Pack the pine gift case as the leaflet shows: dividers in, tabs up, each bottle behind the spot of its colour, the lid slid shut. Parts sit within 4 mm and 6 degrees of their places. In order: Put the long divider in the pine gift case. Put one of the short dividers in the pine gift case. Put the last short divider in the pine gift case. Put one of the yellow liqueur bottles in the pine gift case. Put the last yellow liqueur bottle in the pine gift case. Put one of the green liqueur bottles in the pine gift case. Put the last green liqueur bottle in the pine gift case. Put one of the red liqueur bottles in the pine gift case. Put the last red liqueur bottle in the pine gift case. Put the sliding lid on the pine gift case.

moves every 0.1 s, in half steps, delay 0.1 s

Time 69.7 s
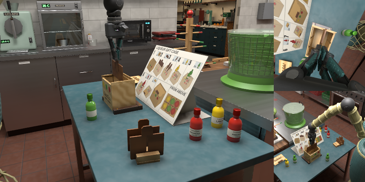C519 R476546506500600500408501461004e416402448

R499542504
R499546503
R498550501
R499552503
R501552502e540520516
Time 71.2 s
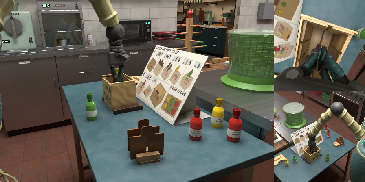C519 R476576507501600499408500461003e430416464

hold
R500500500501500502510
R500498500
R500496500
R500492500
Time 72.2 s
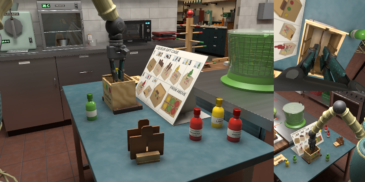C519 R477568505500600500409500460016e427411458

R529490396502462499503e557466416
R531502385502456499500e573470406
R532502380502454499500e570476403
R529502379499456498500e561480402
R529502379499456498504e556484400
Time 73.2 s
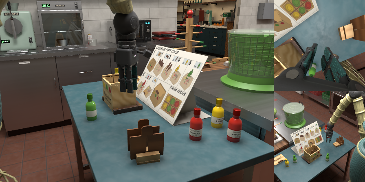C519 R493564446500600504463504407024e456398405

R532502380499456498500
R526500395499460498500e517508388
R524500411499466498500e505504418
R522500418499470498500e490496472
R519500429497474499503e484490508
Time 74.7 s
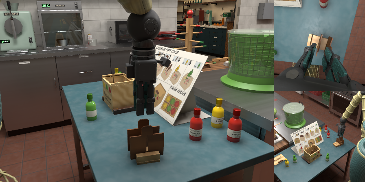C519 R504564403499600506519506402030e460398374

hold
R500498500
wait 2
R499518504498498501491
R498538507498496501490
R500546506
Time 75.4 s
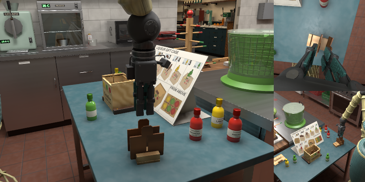C519 R504567403498600505520505402020e461399375

R499540504
R497528503
R496518501
R498508501
hold
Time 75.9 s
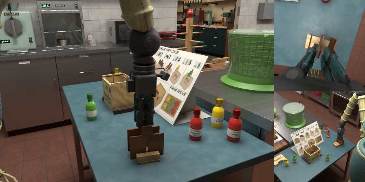C519 R504575404498600505521505402020e471404380

hold
R498498501499500498480
hold
hold
R500500500
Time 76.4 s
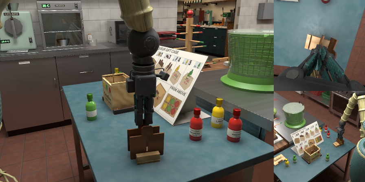C519 R504575404499600505521505402004e471404381

hold
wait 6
R500502500
hold
hold
R500480500
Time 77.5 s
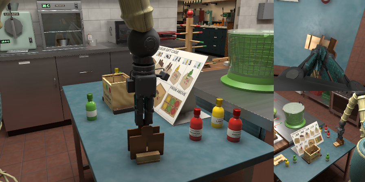C519 R504575404499600505521505402003e471404381

R499460503
R492448520500498500500
R486446543500496500500
R479450573498496501500
R475452596498496501500
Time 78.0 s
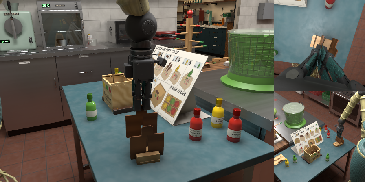C519 R503564410499600505522505403003e461399381

R472454607500494500500
R470452608502494499500
R468452607500496500500
R469454609500494500500
R470456613500494500500
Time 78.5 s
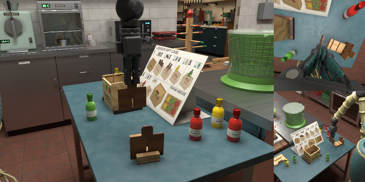C519 R495552438500600502527502404003e446392397

R471458610501494502500
R471462610501494502500
R470466613
R469472617502496499500e478506550
R468478618500494500500e483510553
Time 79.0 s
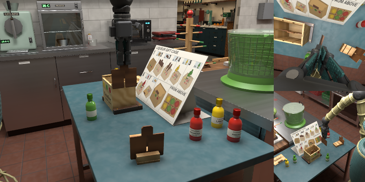C519 R486542468500600501531501405003e434391411

R469484617500494500500e484514563
R469490617500494500500
R469496615500494500500
R472498606
R478500586502496499500
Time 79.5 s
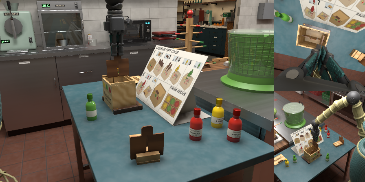C519 R477539499500600499537499407003e428395429

R483502561
R491500539
R495500523
R498500511
R499500504
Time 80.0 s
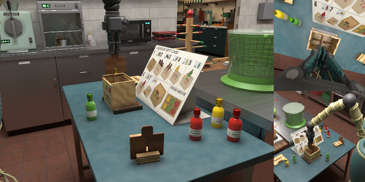C519 R474539512501600500538500408003e426398438

R499498503500498500500
hold
hold
hold
R500512500501498502500
R501524502
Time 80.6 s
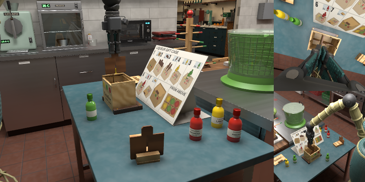C519 R474539513500600500539500408003e426399439

R501528502
R498526501
R497524499
R499526498
R500534500
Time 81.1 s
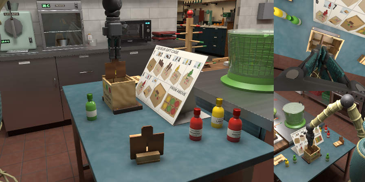C519 R474546513500600500540500408003e429401442

R500540500
R498540501
R498538501
R500538500
R500540500
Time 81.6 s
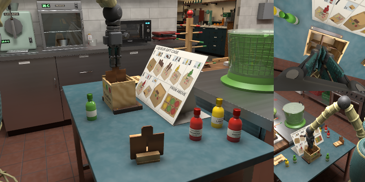C519 R474556513500600500540500408003e433405448

R500548500
R500552500
R500552500
R500546500
R498534501
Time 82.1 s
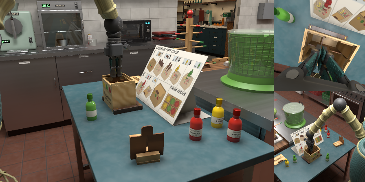C519 R474569513499600500540500408003e438412455

R498522501
R498516501
R500514500
R500508500
hold
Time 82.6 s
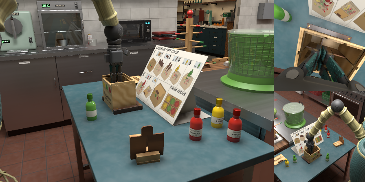C519 R474576513500600500540500408003e440416459

hold
R500500500500498500510
R500498500
R498496501500500500500
R498492501
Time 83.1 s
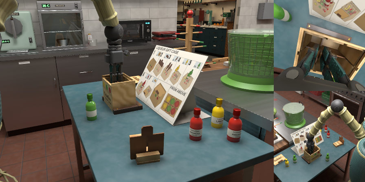C519 R474576513500600500540500409016e440416459

R500474500
R501456496
R505444477
R510446456500502500503
R521466422500504500500
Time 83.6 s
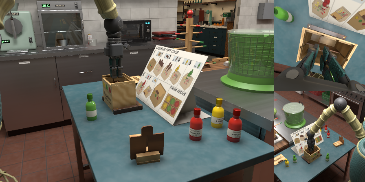C519 R474566509500600500540500408016e437410453

R528490394500506500503
R532502380501506502500
R533502378500506500500
R533502378500506500500
R530502377500506500503
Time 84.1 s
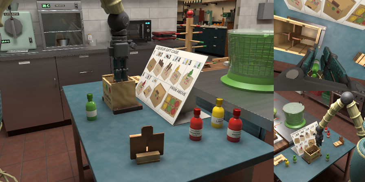C519 R483563480499600501535501406020e443402435

R531502379500506500500
R533500378499506498500
R533500378499506498500
R531502379499506498503
R533502378500506500500e524494417
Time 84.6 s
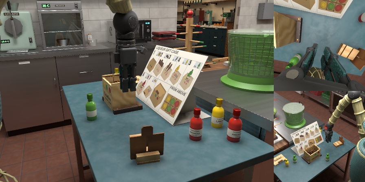C519 R492564447499600503530503405025e452398413

R533502378500506500500e522496414
R535500377497506499500e515498418
R532500376497506499503e510500420
R532500380499506498500
R533500384499506498500
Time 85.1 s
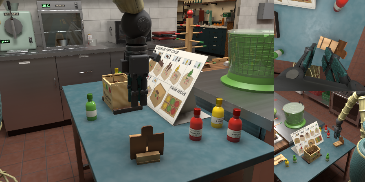C519 R501564414499600505525505403029e458397388

R528500401497506499500
R520500425e500500477
R513498453497502499500e499498503
R510498473e498498511
R507498485
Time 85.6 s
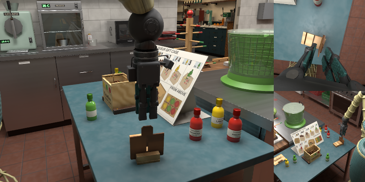C519 R506564394500600505521505402029e459398373

R503500490
hold
R500498500
hold
hold
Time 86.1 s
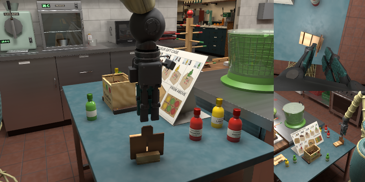C519 R507564392500600504521504402029e459398374

R500500500
R500500500
R500502500500500500493
R499518503
R498538505501500502495
R498544505
R499540503
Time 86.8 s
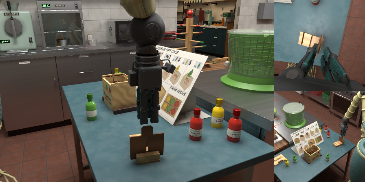C519 R507568393499600505521505402021e463400375

R498528501
R496518501
R498508501
hold
hold
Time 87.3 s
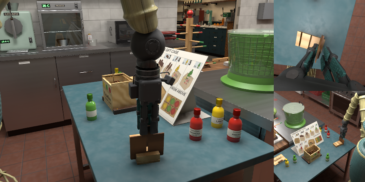C519 R507576393499600505521505402020e471404377

R498498501500500500480
hold
hold
hold
hold
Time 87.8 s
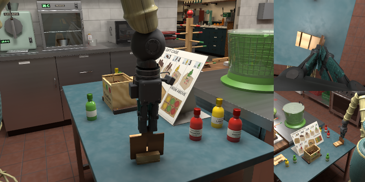C519 R507575393499600505521505402003e471404376

hold
R500480500
R499458503
R492448520
R488448543500498500500
R482454574498496501500
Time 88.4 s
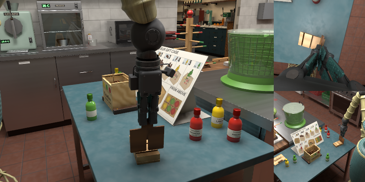C519 R506568394499600505521505402003e463400376

R477460597498494501500
R475462609500494500500
R471460610500494500500
R472458607500494500500
R473460609502494499500
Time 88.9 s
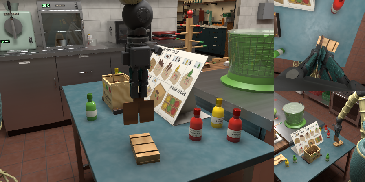C519 R500557419499600502526503403003e450394393

R472460612503494501500
R474460613501494502500
R474460613500494500500
R474462613500494500500
R472464612500494500500
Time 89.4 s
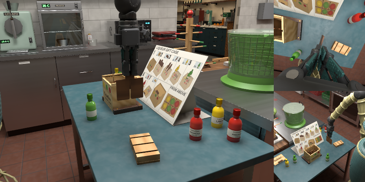C519 R493547449500600501531501405003e436391408

R472468612502494499500
R473476616503494501500
R473482616501494502500
R474486613500494500500
R476492606500494500500
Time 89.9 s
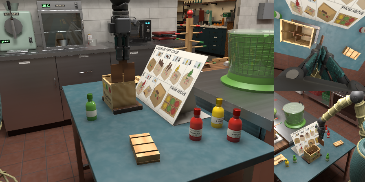C519 R485539479499600500536500407003e426392424

R479496584
R487500560502496499500
R494498536
R497498522
R496500512
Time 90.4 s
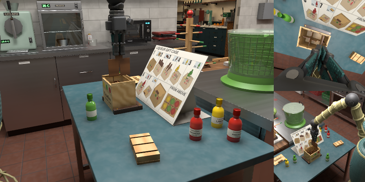C519 R480538499500600499540499408003e423396435

R498500507
R499500504
hold
hold
hold
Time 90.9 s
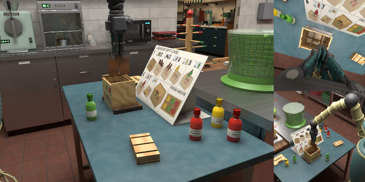C519 R479539501500600500540500408003e423397436

R500512500
R498524501498502501500
R498528501
R500526500500500500500
R499526498
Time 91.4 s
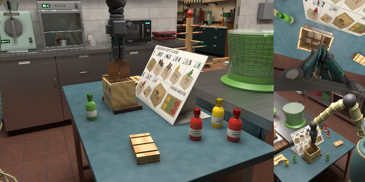C519 R479543501500600499539499408003e424398439

R499526498
R500532500
R498538501
R498542501
R500540500
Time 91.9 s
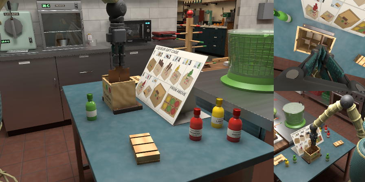C519 R479552501500600499540500408003e428401443

R500540500
R500540500
R500546500
R500550500
R500554500
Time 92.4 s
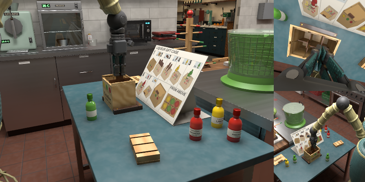C519 R479564501500600499540500408003e434407449

R500550500
R500536500
R499524498
R497516499
R498512501
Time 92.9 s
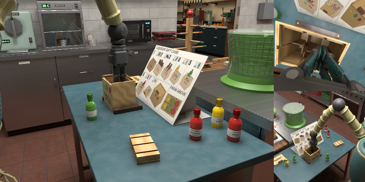C519 R479575501500600500540500408003e439413456

R500508500
hold
hold
R500502500500500500510
R500500500
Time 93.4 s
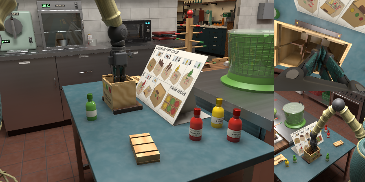C519 R479576501500600500540500408003e440414456

R500498500
R498492501
R498474501
R499456503500502500500
R498444520499508498500
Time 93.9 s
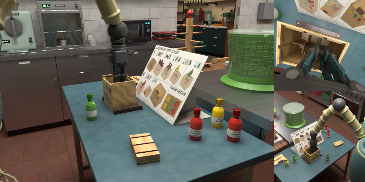C519 R479572501500600500540500408016e439412455

R496444544499518496508
R493464581498534494500
R489486601497542492500
R494500572498528494500e472526542
R499502526e533502491
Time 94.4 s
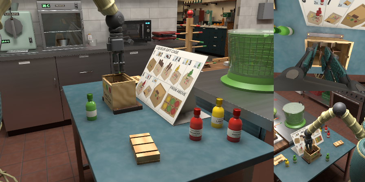C519 R477563519504600497515497401024e422413463

R503500497503502501500e557490469
Re558490467
Re556492467
Re554496468
Re554498468
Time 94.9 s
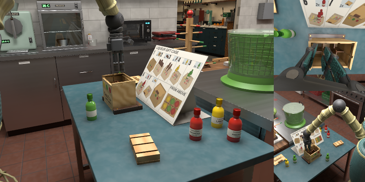C519 R477563520504600498513497401024e433412457

R503498497500500500505e554500468
R499498532499514498500e518512504
R492498586498534494508e475530556
R487500619497548491500e444544588
R485500626499552490505
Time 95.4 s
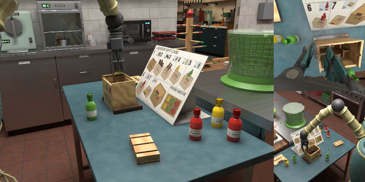C519 R476563531507600496497496400035e440415458

R489498625499552490500
R490498622499552490505e462566579
R488500623499550490500e509570561
R492500620500550489500e529574551
R494500604501544491503e525572546
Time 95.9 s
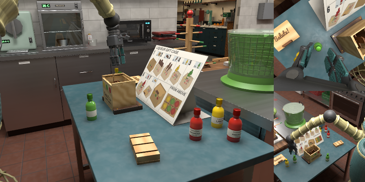C519 R473563565513599489450496414046e429432480

R493498581500534494500e518562538
R494498555501524496500e510544528
R497500533501514497500e508528516
R502500516501508497500e510514505
R501500508e515508499
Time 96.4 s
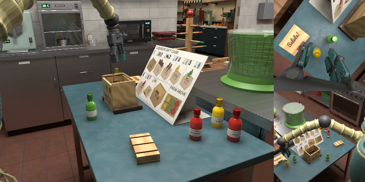C519 R471563582514598485430499429049e433447490

R500498506502502499500e512502498
hold
hold
hold
hold
R494512500
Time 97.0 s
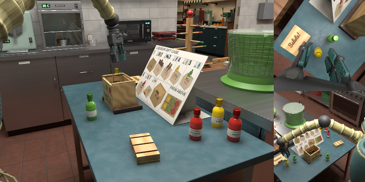C519 R471562583514598485429500430049e435448490

R489526498500500500496
R490534497
R495532498500500500493
R497530499
R498528501
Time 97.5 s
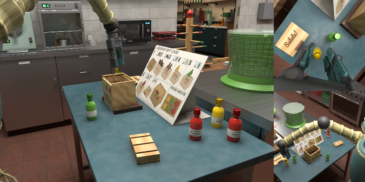C519 R470570583514598485429500430040e435450491

R498522501
R500514500
R500506500
R500502500500500500497
R498500501500500500460
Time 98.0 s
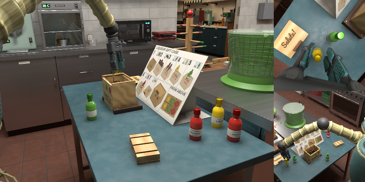C519 R470574583514598485429500430040e435453493

hold
hold
hold
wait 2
R499476498
R496452495500502500500
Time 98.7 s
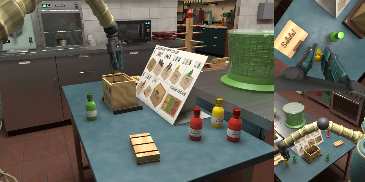C519 R469574583514598485429500430022e435453493

R484428485500512500500e487452475
R467414472500524500500e476438468
R456402460500534500500e463424460
R453394451498540501500e456418454
R460398436498544501500e457416445
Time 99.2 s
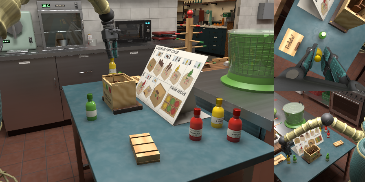C519 R462553576512598483416500445022e429439486

R473408418498548501500e463416437
R499432401501550502500
R519454387501550502500
R536480381498546501500
R547494381498542501500e509454442
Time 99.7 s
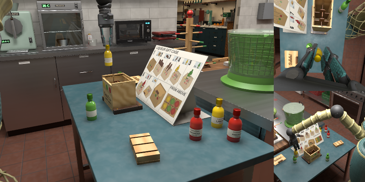C519 R461534551503598480401500486022e421417468

R550500385498540501500e517462445
R550500389498538501500e515466448
R541500407498532501500e511474458
R530500430498524501500e508482469
R519500453497516499500e504488482
